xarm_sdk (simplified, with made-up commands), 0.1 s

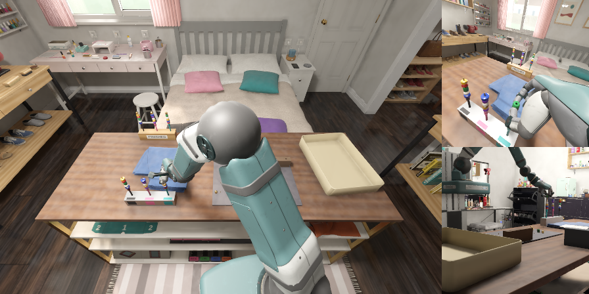R 497 344 1014, 0 50 -86, 100 -1 0, 3, tips 17 33 106, 19 58 108, 7 45 65. Base. Head -8 47. Camera -7 162 1680, 69 -10 -72, -14 -99 0
arm.set_servo_cartesian([496.9, 343.8, 1014.1, 179.9, -30.2, 89.6])
arm.set_gripper_position(29)
arm.move_thumb(17.4, 33.0, 106.3)
arm.move_index(18.6, 58.0, 108.0)
arm.move_middle(6.7, 44.8, 65.1)
base.move(0.0, 0.0, 0.0)
head.move(-8.0, 46.5)

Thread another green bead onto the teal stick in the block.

arm.set_servo_cartesian([497.2, 344.2, 1009.5, 180.0, -30.3, 89.7])
arm.set_gripper_position(0)
arm.move_thumb(17.8, 34.6, 105.0)
arm.move_index(19.4, 53.6, 105.8)
arm.move_middle(6.7, 44.8, 65.2)
